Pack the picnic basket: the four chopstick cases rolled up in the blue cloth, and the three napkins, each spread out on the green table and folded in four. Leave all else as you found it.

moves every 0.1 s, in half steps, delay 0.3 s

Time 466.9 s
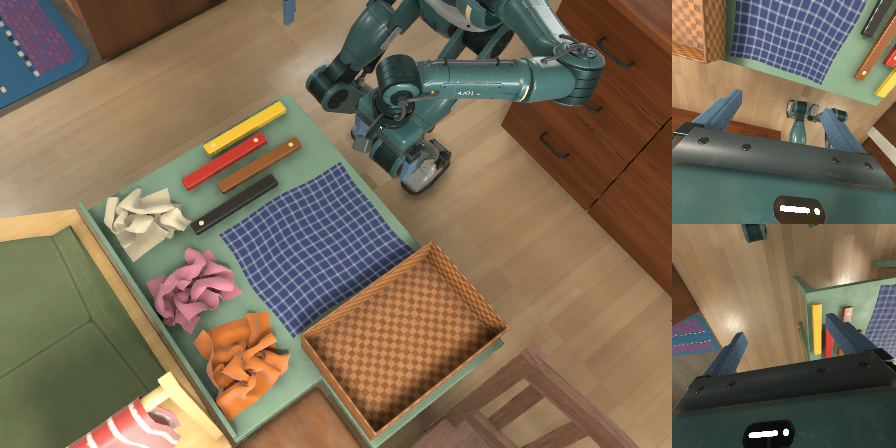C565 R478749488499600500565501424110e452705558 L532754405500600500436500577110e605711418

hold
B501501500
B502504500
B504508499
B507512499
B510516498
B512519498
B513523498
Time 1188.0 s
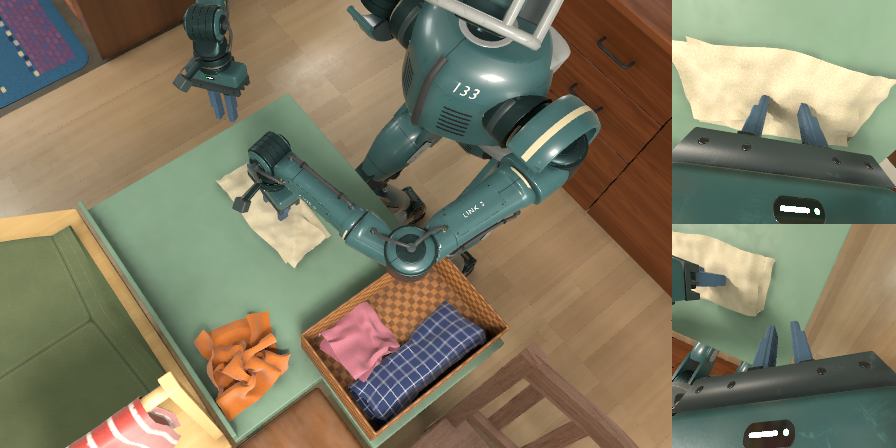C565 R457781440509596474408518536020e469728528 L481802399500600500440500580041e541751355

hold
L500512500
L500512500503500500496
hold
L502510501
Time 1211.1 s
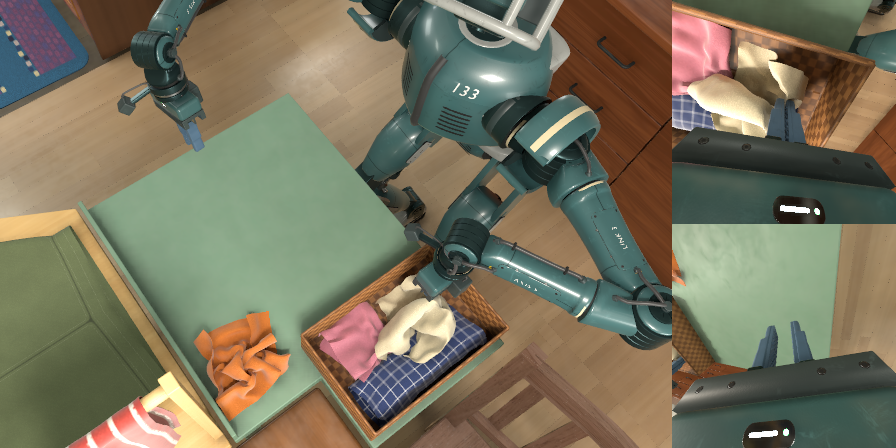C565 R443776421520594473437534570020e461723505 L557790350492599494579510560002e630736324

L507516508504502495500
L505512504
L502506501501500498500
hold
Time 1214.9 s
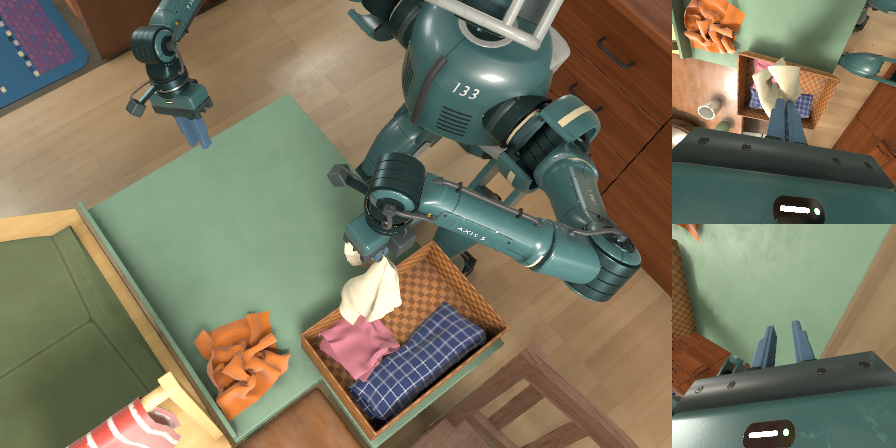C565 R446776421527589464415540535023e461727509 L524728347499600499580501560002e595698331

R506500499485478504500 L450498545500500500500e449486529
R507500500484478505500 L448502544e446492530
R506500499482476507500 L449502539e448494531
R507500500482476507500 L449506539e452498529
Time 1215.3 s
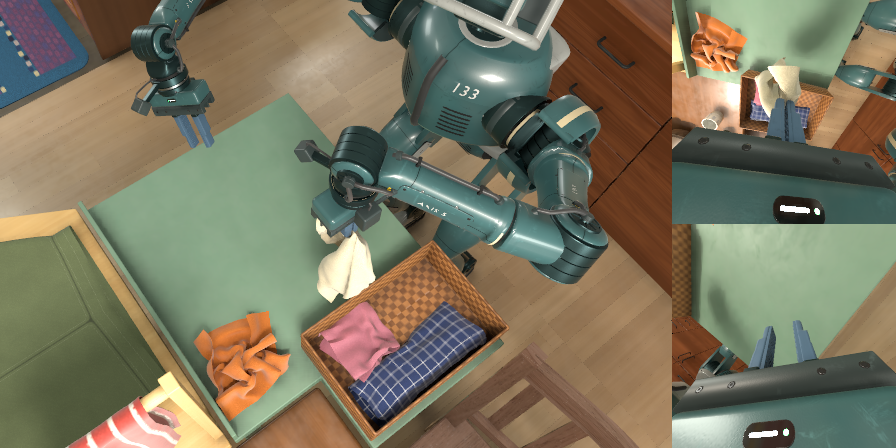C565 R447776421530586459410540517026e462729511 L513728357500600500580500560002e583695336

R507500500482476507500 L450510538502500501500e453500527
R507502500481474509500 L451518536503500502500e455506524
R507500500481474509503 L452522535503500502500e461510523
R507500500481476509500 L454526533505500504500e462512522
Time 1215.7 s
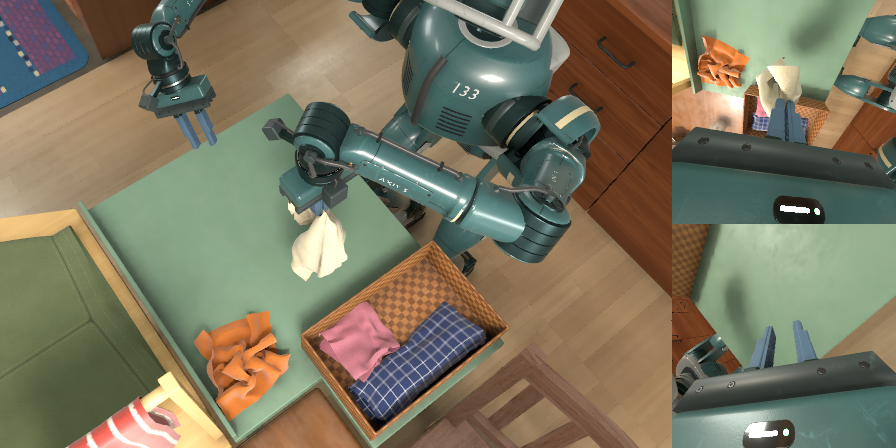C565 R448775421534582454407536495026e462732514 L502729365500600500580500560002e572693342

R507500500481478509500 L456528532505500504500
R507500500478478509500 L458534531505500504500
R509500502480478510500 L460534528504500505500
R507500500483480510500 L465532524504500505500
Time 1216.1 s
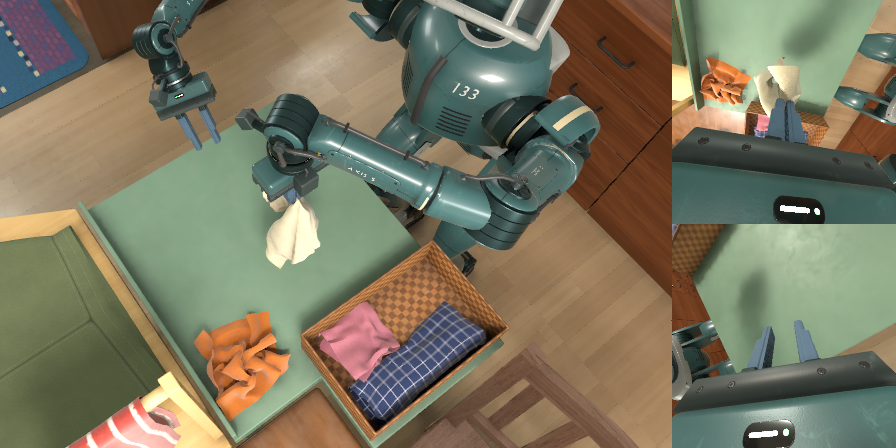C565 R450776421538578450408528473029e463734516 L491734372498600503580500560002e563695348

R507500500484482508500 L470526520503500502500
R504500501488488506500 L478520513503500502500
R503500500493494502500 L486512509
R503498500497496500500
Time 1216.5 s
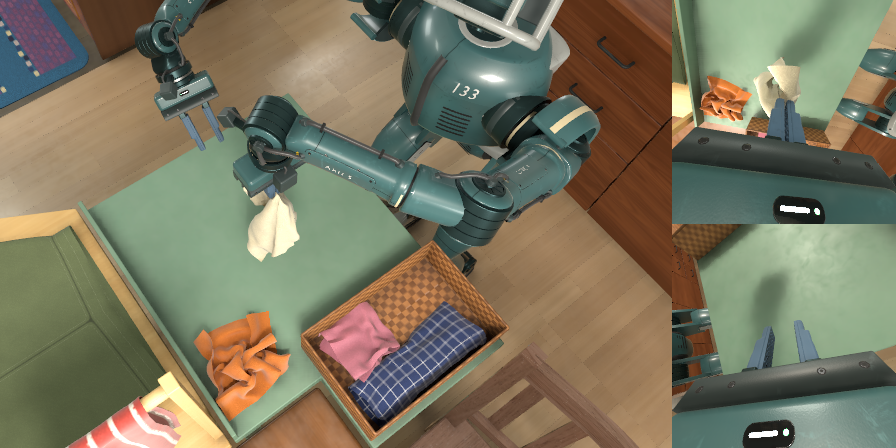C565 R452776421541573445412516455029e464737518 L483741378495600506580500561002e556699351

R500500500
hold
hold
hold
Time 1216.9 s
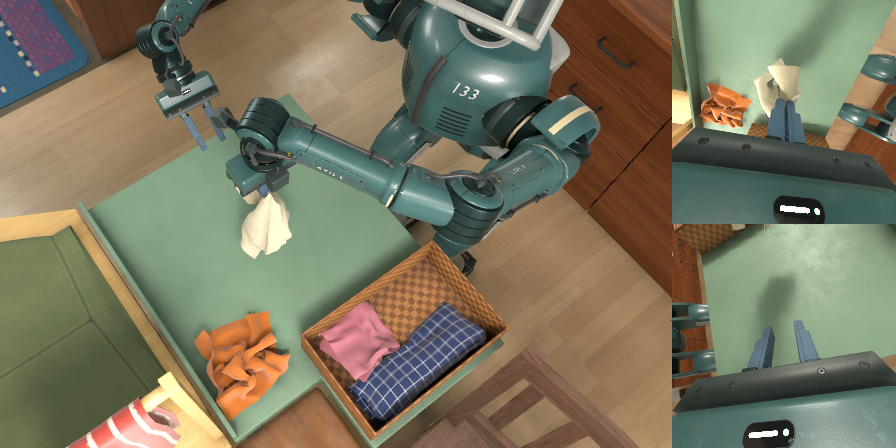C565 R452775421543571444414512450029e464738519 L480743380494600507580500561002e553701352

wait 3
L497500500500504500500
R499500502500502500500 L494500501500510500500
R498500503501502498500 L492502501499516502500
R498500503501502498500 L488500499496522505500e495498506
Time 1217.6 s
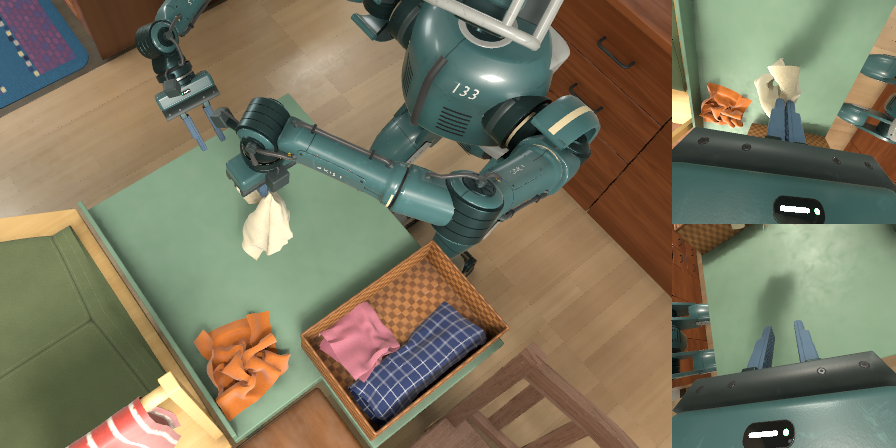C565 R452776421543571444414512450029e464738519 L480743380494600507580500560002e553701352

R498500503504504498500 L484500498495530506500e494498508
R496500505505506496500 L483502500494534505500e491502508
R495500506505506496500 L482504501494534505500e488506509
R495500506507506498500 L482502501492536507500e490506507
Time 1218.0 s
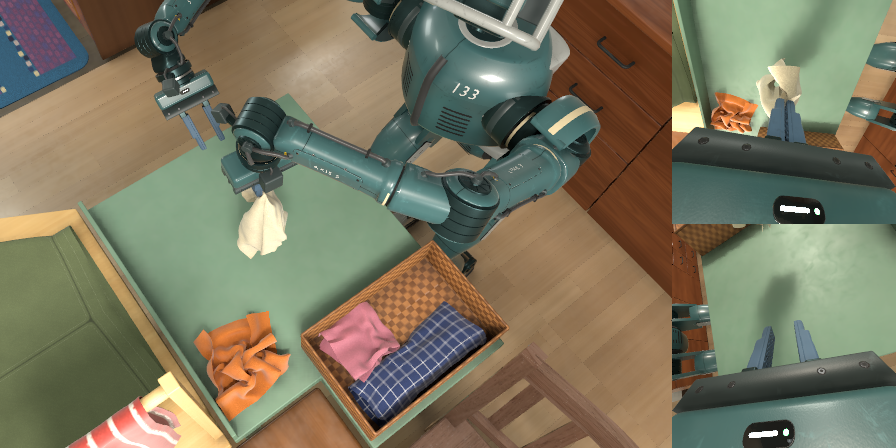C565 R452776422542571444413514452029e464738519 L478743380493600506587503548002e552702353

R496500505507508498500 L483504500492536507500e492506507
R496500505508508496500 L483504500494534505500
R495500506508508496500 L483506500492534504500
R495500506508510496500 L483504500491534506500
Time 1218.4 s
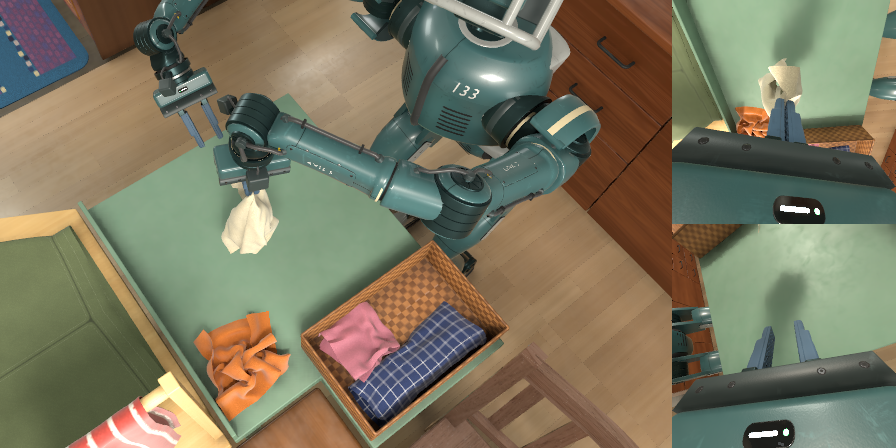C565 R451776423541573445412518457029e464737519 L474743380490599503597509523002e550703355

R495500506509510494500 L483504500491534506500
R496500505511510495500 L483504503492534504500
R496500505511510495500 L483506503492536504500
R495500506508512496500 L486508499489534505500
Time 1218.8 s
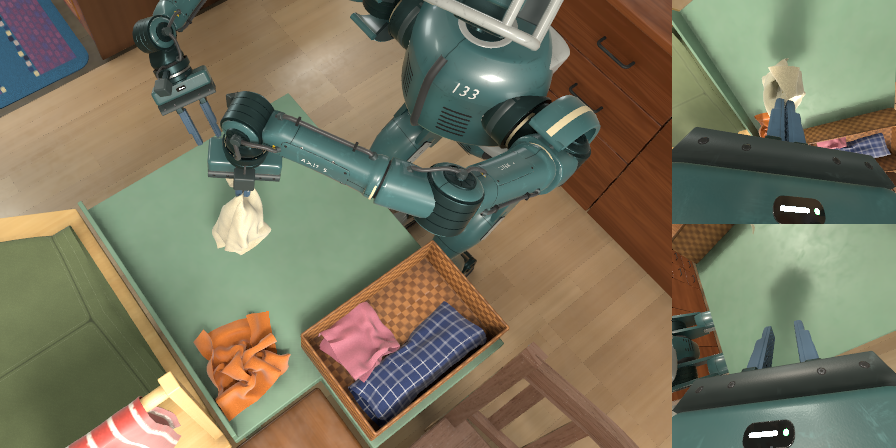C565 R450776424540574446410522463029e464736519 L471745379488599500599512500002e548704356

R495500506510512497500 L486508499489534505500e495500506
R494500505511512495500 L484508501490536503500e494500508
R495500504511512495500 L486508499490534503500
R492500504511514495500 L486510499490534503500
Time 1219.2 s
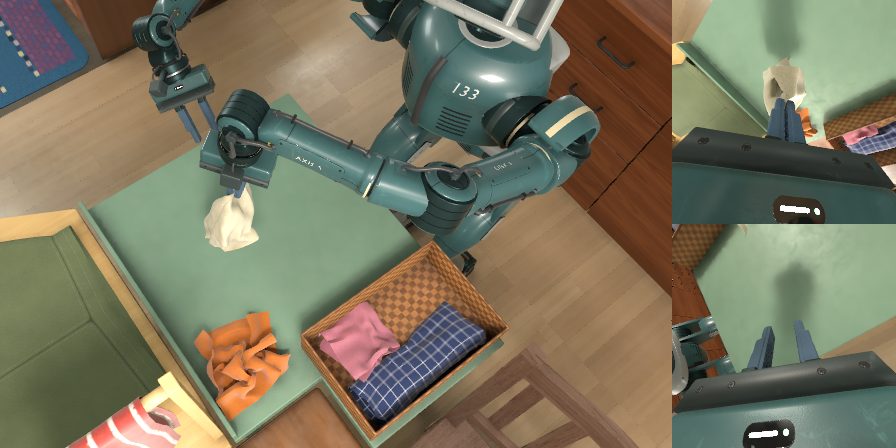C565 R449776426538577449408528474029e464736519 L467746380484599496595514471002e546706358

R492500504512514497500 L486510499489534502500
R492500504514514495500 L486512499489534502500
R492500504515518493500 L487518501489534502500
R489500505516522495500 L486520502486532502500
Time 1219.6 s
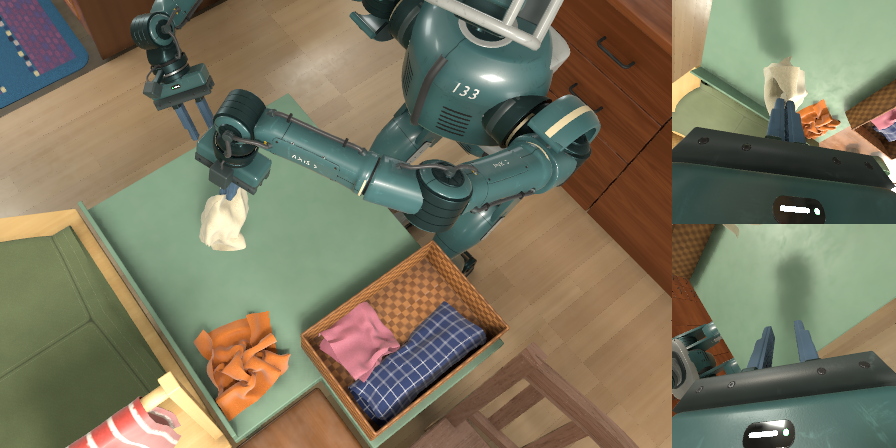C565 R447776426536580452407533486029e464734519 L464748380481598494583512446002e544707359

R489500505518524496500e497484490 L488522503486526502500
R488500503521526495500e497480488 L492526504486522505500
R488500503521528495500 L501530508488514506500
R488502503519528494500 L511532513490506507500e510492490
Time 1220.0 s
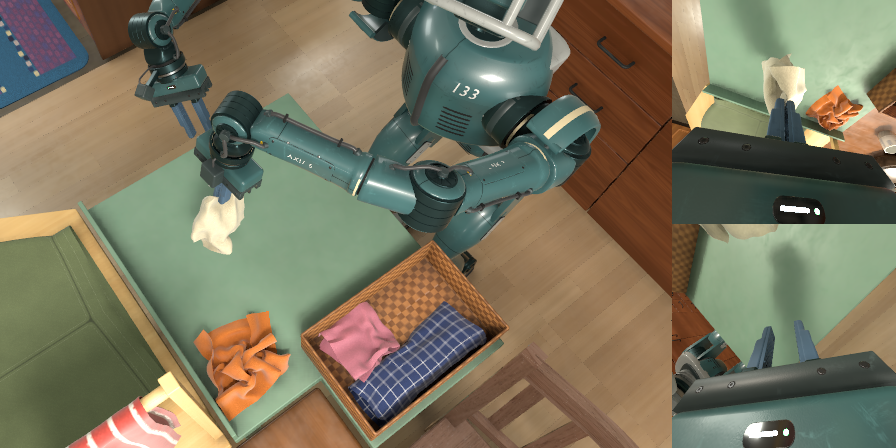C565 R445776427532584457407537504029e463733517 L461752380478597489568507427002e543709360

R488504503518528496500 L519536519490502507500e510492490
R489504502517526497500 L523536522490502507500
R492504501517524497500 L526536522490502507500
R493504500514524498500 L526536522492500507500
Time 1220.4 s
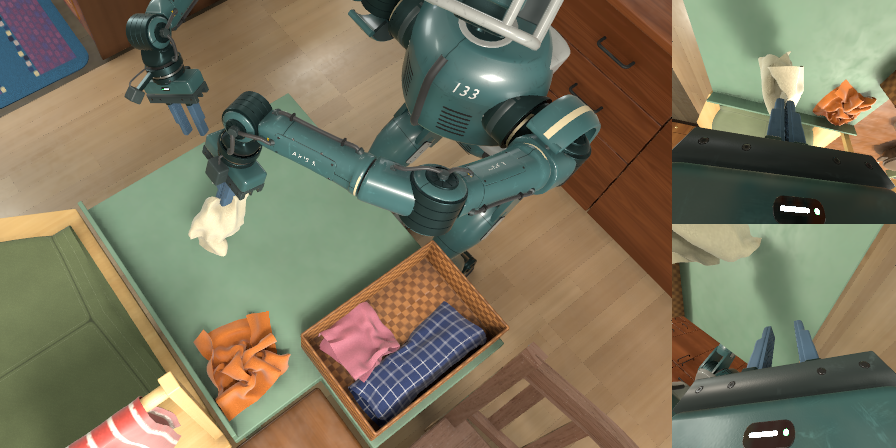C565 R443776428527589464412538528029e463730515 L461758382473595482561503421002e543709359

R494502498511522498500 L528536523495500504500
R495504496510520497500 L529536521495500504500
R495504496510518497500 L529536521496500505500
R495504496510518497500 L531536522496500505500
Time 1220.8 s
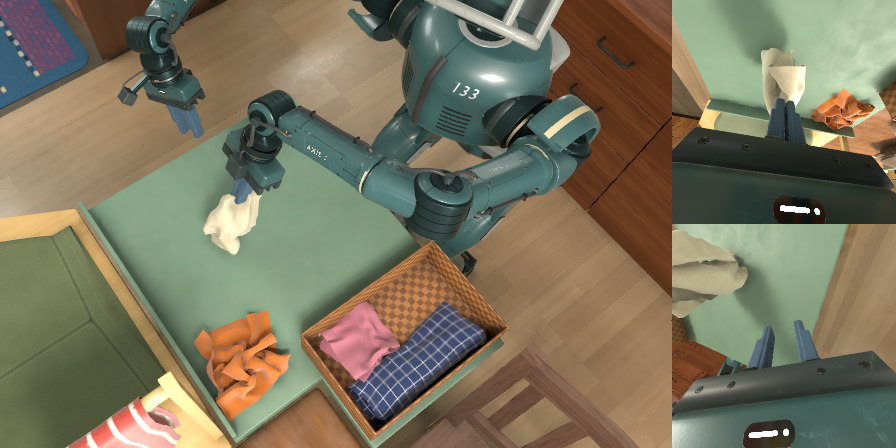C565 R441777428522593469420535549029e462728512 L467767387467591476560500420002e545709357

R497502498507516498500 L532534521498500503500e500496503
R497502498506514499500 L532536524
R495502496506514499500 L532534524499500502500
R495502496506512499500 L532534524499500502500
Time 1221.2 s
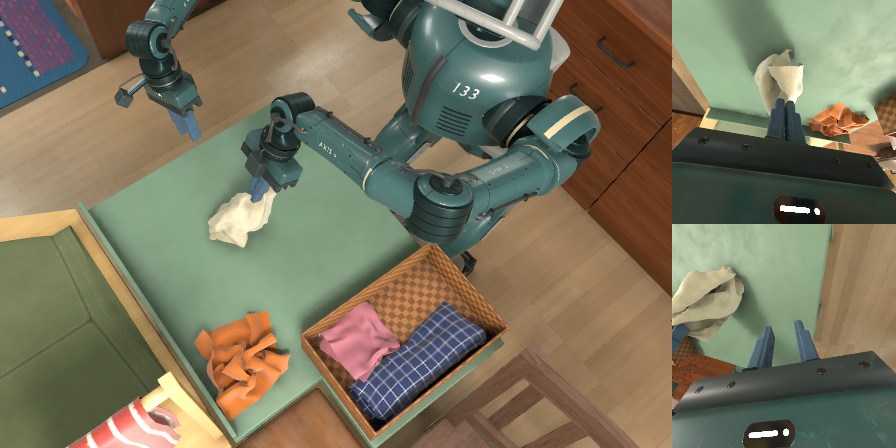C565 R440778427521594473429533562029e462727510 L473774391464589473560500420002e545709356

R495502496506510499500 L532532524
R495500496504510501500 L534532525
R495500496504508501500 L535530526
R495500496504508501500 L535530526501500498500
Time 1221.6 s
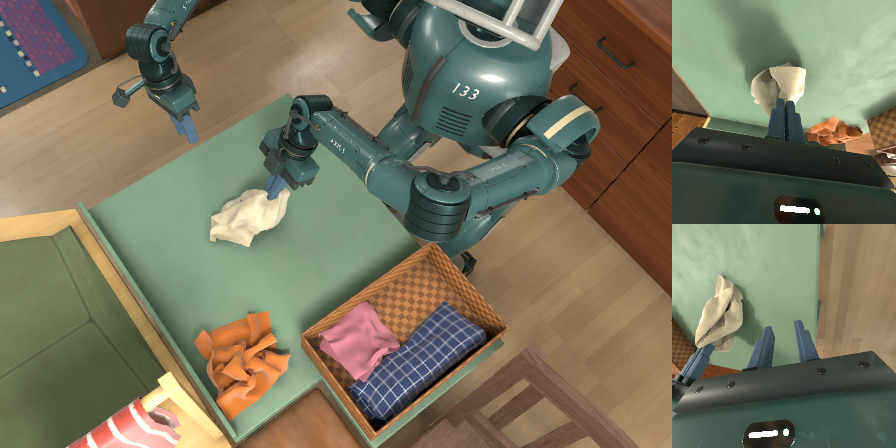C565 R439778427519595475435531569029e461726508 L480782397463589472560500420002e545709356

R495500496504508501500 L535528526502500497500
R495500496504506501500 L535526526504500495500e492504511
R495500496 L532524524
R497500498503502500500 L529520521501500496500
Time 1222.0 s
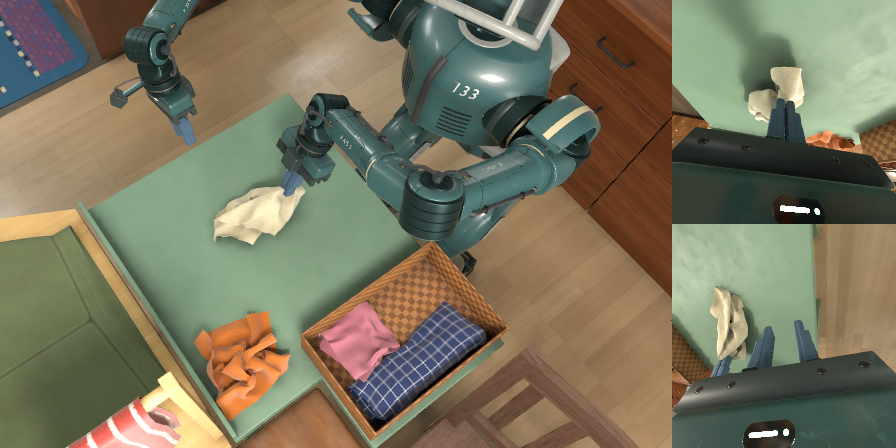C565 R438778426517596477440528575029e461725507 L487789402463589473560500420002e543711358

R498502499 L521514515501500496500
R498500499502502501500 L513508509
R498500499
hold
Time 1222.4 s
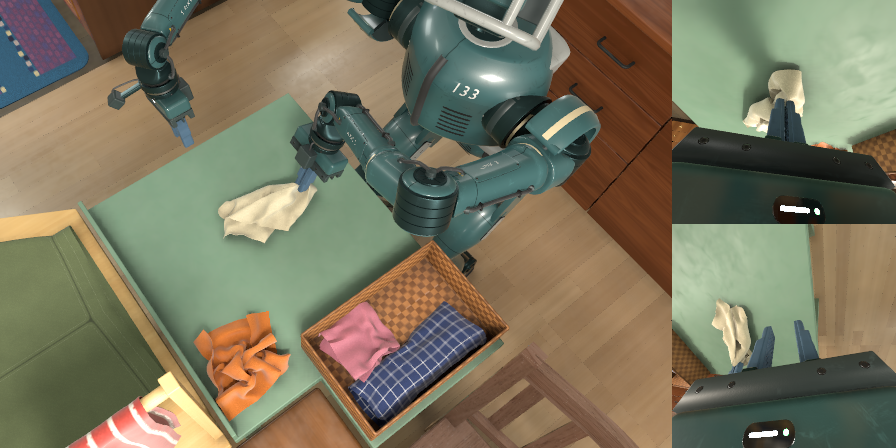C565 R437778425516596479442526577029e461725505 L494793407466590474560500420002e541712360

hold
L502502501501500498500
L502504501503500500510
L505500504504500498506
L506490505505500494514
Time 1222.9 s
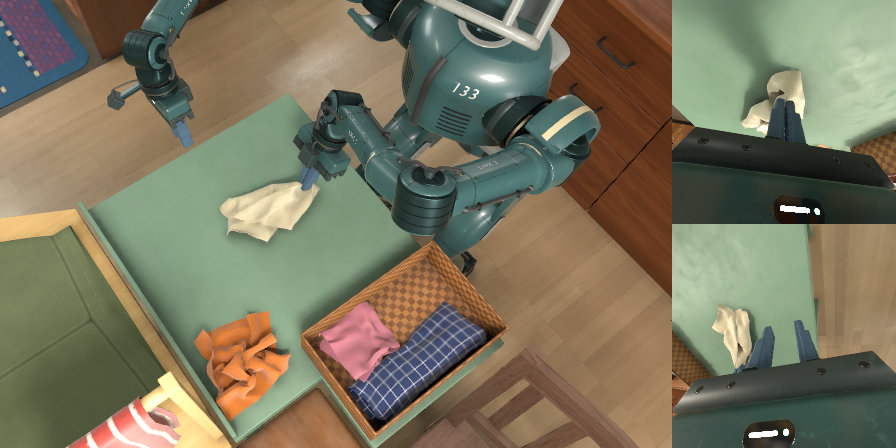C565 R437778425515597480442526577029e460725504 L495794408466591474560500420002e541713360

L500466500508500489500
L490448493511500485519
L477454483513502482500
L462472474514502481500
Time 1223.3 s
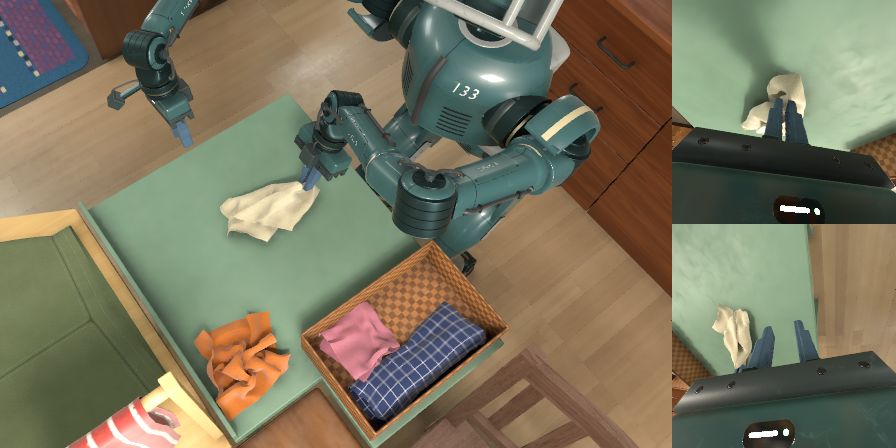C565 R437778425515597479442526577029e460725504 L496794409469592477560500420010e541713359

L450490466513500482500
L444500464509500487500
L441504462508500489500e489522505
L440504463507500490500
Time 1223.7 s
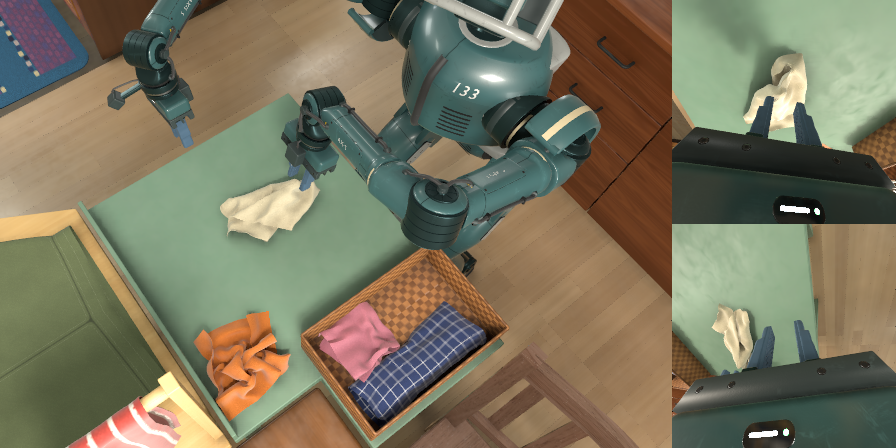C565 R437778425515597479442526577029e460725504 L491785405481597486560500420029e544713354

L440504463506500492500
L440508463506500492500
L443518466506500492500
L446528468506500492500
